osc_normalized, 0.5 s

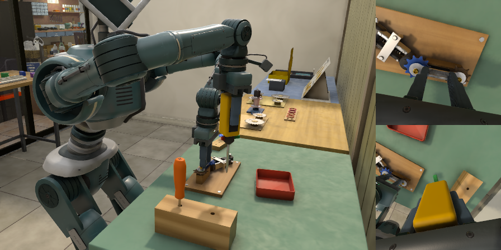R 463 -111 274, 0 1 -100, 66 -76 -1, 42. L 363 35 72, 0 0 -100, -3 -100 0, 35. Base. Camera 629 -897 516, -32 89 -32, 94 34 2

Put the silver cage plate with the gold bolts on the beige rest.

[0.000, 0.000, 0.000, 0.000, 0.000, 0.000, 0.42, -0.001, 0.000, 0.000, 0.000, 0.000, 0.000, 0.54, 0.000, 0.000, 0.000]
